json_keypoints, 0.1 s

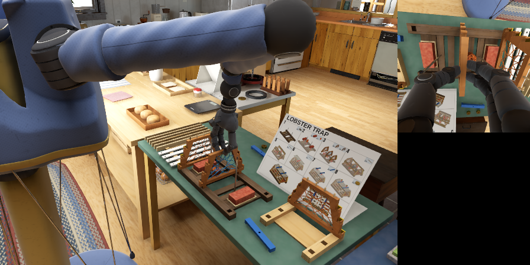R 611 -180 958, -2 7 -100, -18 98 8, 8, tips 0 -17 176, 15 13 178, -15 13 178. Camera 96 -1127 1575, 35 82 -45, 92 -39 1
{"arm": {"points": [613.3, -188.7, 1077.5, 613.2, -193.3, 956.8, 608.3, -166.2, 958.9], "thumb": [0.0, -16.9, 175.8], "index": [15.2, 13.0, 178.0], "middle": [-15.2, 13.3, 177.5]}}

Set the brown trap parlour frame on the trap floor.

{"arm": {"points": [613.5, -188.8, 1076.0, 612.8, -189.7, 955.6, 609.3, -170.1, 957.2], "thumb": [0.0, 6.3, 164.5], "index": [15.2, -5.9, 170.0], "middle": [-15.2, -4.5, 169.6]}}
